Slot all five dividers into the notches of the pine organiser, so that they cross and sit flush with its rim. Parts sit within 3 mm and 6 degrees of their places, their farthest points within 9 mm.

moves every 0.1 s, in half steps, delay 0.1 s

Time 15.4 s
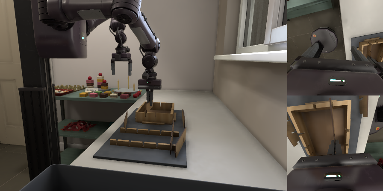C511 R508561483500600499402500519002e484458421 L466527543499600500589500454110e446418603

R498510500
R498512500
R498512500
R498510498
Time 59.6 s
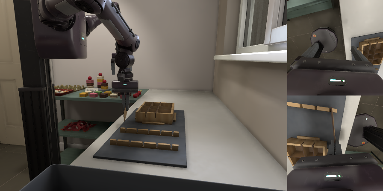C511 R480554453500600501400500499002e463455388 L466527543499600500589500454110e446418603

R514464521498482500500e521480520
R529482538500468500500e534488533
R548494556500450500500e552490557
R560498570500436500500e561488575
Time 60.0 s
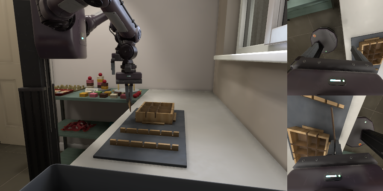C511 R487549460500600500403500475002e470451395 L466527543499600500589500454110e446419603

R564498581500430500500
R567498584500426498500
R567498584500424498500
R568498582500426498500
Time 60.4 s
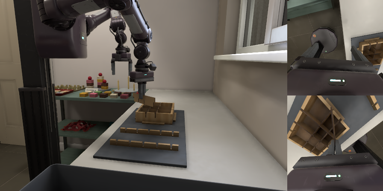C511 R502549479500600500431500428002e481449415 L466527543499600500589500454110e446418603

R565500577500428498500e530490597
R560506570500434498500e522490590
R544514555500450498500
R529522538500466500500
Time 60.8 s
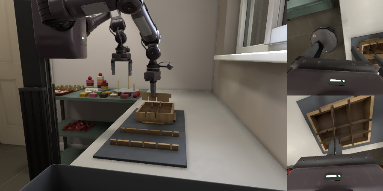C511 R515551494500600500472500404002e486448434 L466527543499600500589500454110e446418603

R515518517502480500500
R506508503
hold
hold
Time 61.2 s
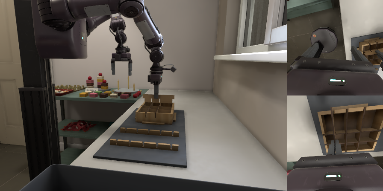C511 R517554497500600500480500402002e487449438 L466527543499600500589500454110e446418603

hold
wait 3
R496498497
R497498495
hold
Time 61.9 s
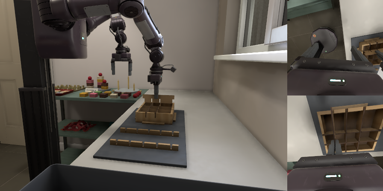C511 R517554497500600500480500402002e487449437 L466527543499600500589500454110e446418603

hold
hold
R498502500
R496506499
R496508499
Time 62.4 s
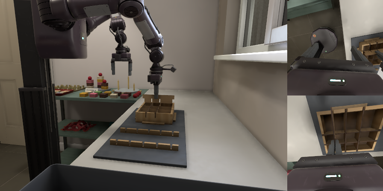C511 R517555496500600500480500402002e487450438 L466527543499600500589500454110e446418603

R498510500
R498510498
R498510498
R498508500
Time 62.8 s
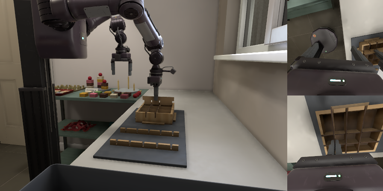C511 R517557496500600500480500402002e487451438 L466527543499600500589500454110e446418603

R496510499
R496512499
R496512497
R496512497
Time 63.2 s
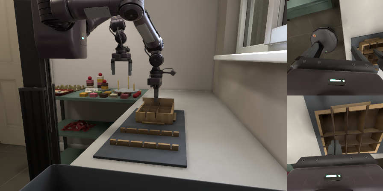C511 R517559496500600501480500402002e487453438 L466527543499600500589500454110e446418603

R498512500
R498512500
R496512499
R496512497
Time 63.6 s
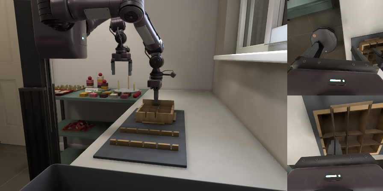C511 R517561497500600500480500402002e487454439 L466527543499600500589500454110e446418603

R496514497
R498514500
R498512500
R498512498
